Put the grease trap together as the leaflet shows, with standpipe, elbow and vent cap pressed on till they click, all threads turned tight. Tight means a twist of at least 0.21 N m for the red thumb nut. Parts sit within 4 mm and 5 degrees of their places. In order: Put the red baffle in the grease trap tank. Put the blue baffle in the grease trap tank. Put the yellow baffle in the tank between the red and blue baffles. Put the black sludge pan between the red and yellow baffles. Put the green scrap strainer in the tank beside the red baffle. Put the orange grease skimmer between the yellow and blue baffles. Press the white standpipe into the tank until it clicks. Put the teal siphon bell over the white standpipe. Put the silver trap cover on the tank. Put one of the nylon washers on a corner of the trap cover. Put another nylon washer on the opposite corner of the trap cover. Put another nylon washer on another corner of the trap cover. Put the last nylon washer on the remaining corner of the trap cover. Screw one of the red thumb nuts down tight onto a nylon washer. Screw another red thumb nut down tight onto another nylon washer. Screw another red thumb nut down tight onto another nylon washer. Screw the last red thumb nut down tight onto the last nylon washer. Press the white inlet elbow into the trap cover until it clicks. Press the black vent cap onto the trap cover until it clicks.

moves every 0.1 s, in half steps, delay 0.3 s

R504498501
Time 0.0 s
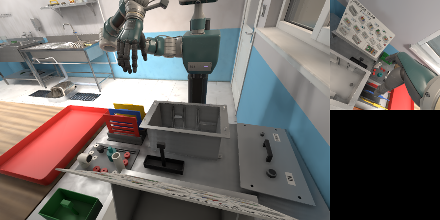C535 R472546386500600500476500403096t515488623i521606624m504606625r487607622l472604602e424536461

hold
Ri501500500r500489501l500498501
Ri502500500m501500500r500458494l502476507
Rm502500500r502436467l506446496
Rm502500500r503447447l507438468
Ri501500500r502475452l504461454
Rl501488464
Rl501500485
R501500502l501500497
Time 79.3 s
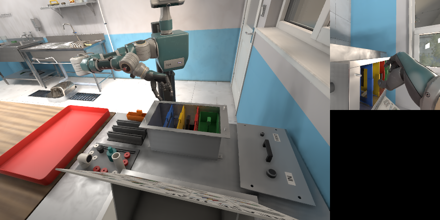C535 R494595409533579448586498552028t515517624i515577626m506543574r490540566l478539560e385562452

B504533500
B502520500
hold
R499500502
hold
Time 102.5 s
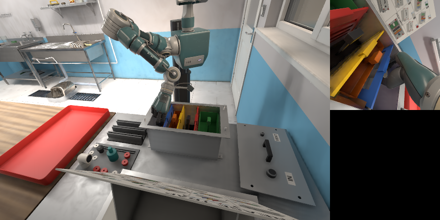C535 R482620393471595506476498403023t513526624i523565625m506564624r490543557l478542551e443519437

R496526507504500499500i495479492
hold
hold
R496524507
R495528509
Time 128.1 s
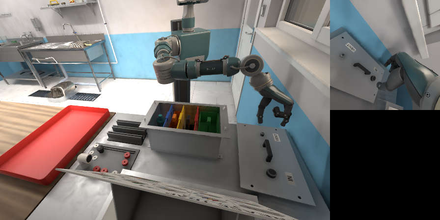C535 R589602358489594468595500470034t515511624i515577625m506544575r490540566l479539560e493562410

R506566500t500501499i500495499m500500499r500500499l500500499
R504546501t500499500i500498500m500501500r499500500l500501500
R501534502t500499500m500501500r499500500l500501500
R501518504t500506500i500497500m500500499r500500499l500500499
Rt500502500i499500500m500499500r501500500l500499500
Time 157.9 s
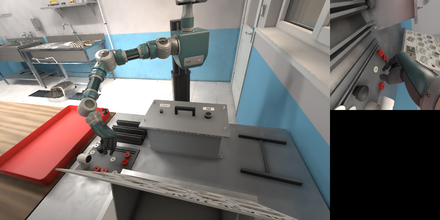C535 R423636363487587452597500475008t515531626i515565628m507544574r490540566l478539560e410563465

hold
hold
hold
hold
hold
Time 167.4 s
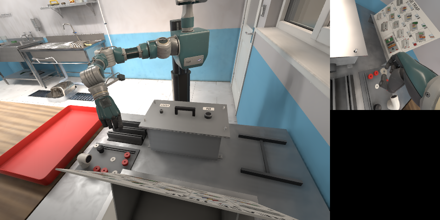C535 R445605368500600500556500417008t518530607i518563608m506544567r490541559l478541554e409559467

R616490493i501496498m500501499
R616488493498502499500l501500499
R616490493
R616488493t500503498
R616488493r499501499
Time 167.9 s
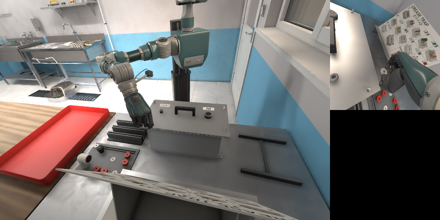C535 R474602365500600500555500416009t518530607i518563608m506544567r490541559l478541554e414564455

R616488493500502500500m500500499
R616490495
R616490493501502498500
R616490493r500500499e575504438
R614494492500502500500l500500499e579496441
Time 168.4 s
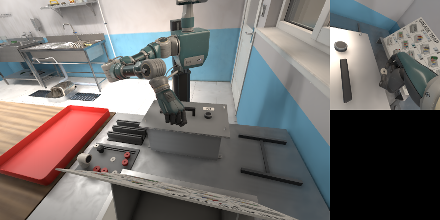C535 R504600363500600500553500415009t518530607i518563608m506545566r490542559l479541553e427568437

R616496493m500500499
R609500495
R599504494
R573514497500502500500
R542522499
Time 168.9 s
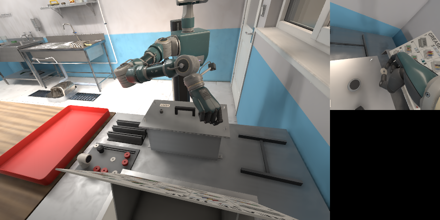C535 R534598360500600500552500415009t518530607i518563608m506545565r490542558l478541553e447569421

R514522502
hold
R501502502
hold
hold
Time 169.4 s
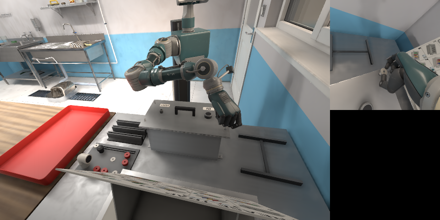C535 R547602359500600500551500414009t518530607i518563608m506544565r490542558l478541552e460571416

hold
hold
R499500502
hold
R499500502
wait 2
R501506502
R499512502
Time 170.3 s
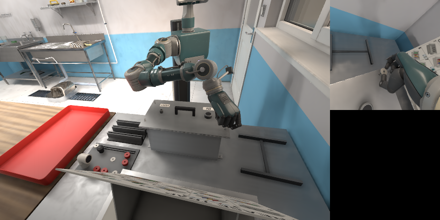C535 R547603359500600500551500414009t518530607i518563608m506544565r490542558l478541552e460571416

R499518502
R501520502
R503520503
R501518502t500503499
R501512502t500501500i500499500
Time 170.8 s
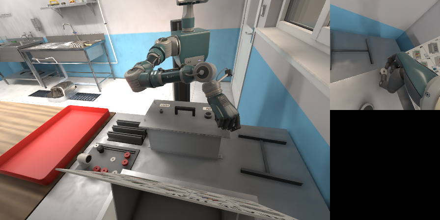C535 R547606359500600500551500414009t518530607i518563608m506544565r490542558l478541552e460573416

R501506502t500499500i500501500
Rt500498500i500502500
R501498504t500497500i500503500
Rt499495500i499506500m500499503r500500502l500500502
R501496502t499494501i499507500m500499505l501498503
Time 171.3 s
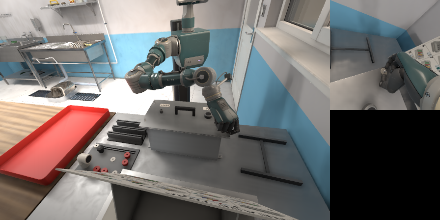C535 R547609359500600500551500414009t517530607i518563608m506544565r490542558l478541552e460574416

Rt499496500m500499507r500497504l501497503
Rm500500506r500497504l501498503
R501496502r500498504
R501480502m500500502r500500502l500500502
R499464504m500500501r500500502
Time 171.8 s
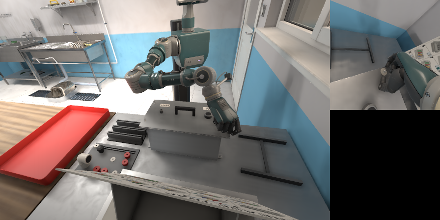C535 R547609359500600500551500414019t516523607i517571608m506543571r490540561l479539556e460574416

R488462505500504500500m500500501r500501502l500500501
R471468509500506500500l500500501e475480508
R441476511500510500500
R413482515500512500500l500501501
R395490519500514500500
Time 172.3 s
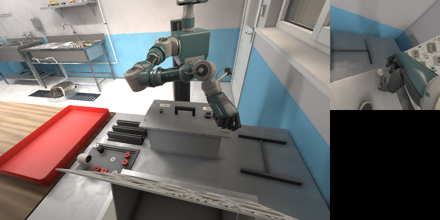C535 R545603359500600500550500413020t516523607i517571608m506543574r490539565l479538558e459572416

R391492520500514500500
R391496520500514500500
R391500520500512500500
R391500520499512502500
R391500520501514502500
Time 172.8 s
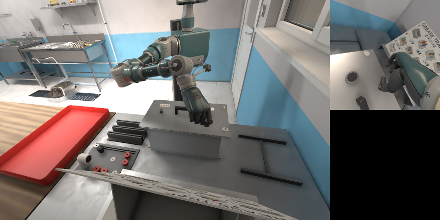C535 R521599363501600500540499408020t516523607i517571608m506543574r490540566l478539559e442570425

R391500520502514501500
R389500519500512500500
R389500519499512502500
R391500520500514500500
R391500520500514500500
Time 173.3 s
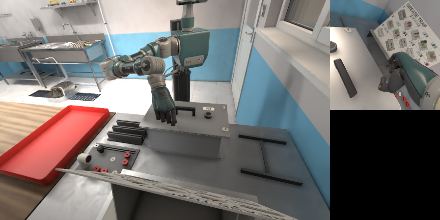C535 R492600367501600500529500404020t516523607i517571608m506543574r490540566l478539559e423567442

R389502519500514500500
R389500519499512502500
R389500519499512502500
R389500519500514500500
R391500520500514500500e484480558
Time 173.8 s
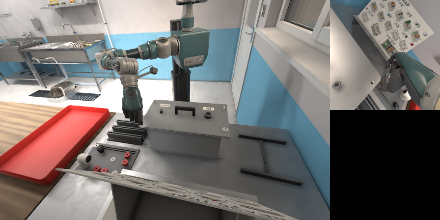C535 R463601372501600500517500401020t516523607i517571608m506543574r490540566l478539559e411561462

R391502520499514502500e490484553
R391504520499514502500e491488547
R391512520500514500500
R393522518500516500500
R400540518500518500500
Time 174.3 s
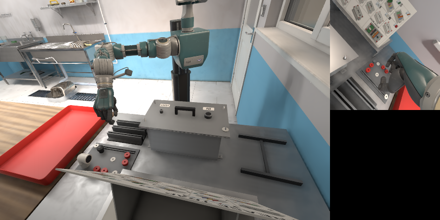C535 R433601376500600499505499400020t516523607i517571608m506543574r490540566l478539559e406555478

R408556516499518502500
R422572514499518502500
R437588512500518500500
R456598509500516500500
R474600505499516502500
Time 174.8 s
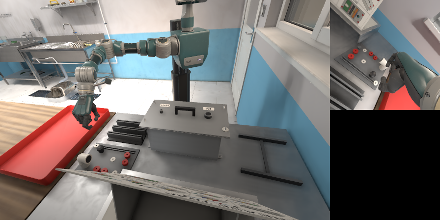C535 R407611380500600500490500400020t516523607i517571608m506543574r490540566l478539559e405552487

R489588503499512502500
R497570503500508500500
R499550502500506500500
R502536501
R504518501
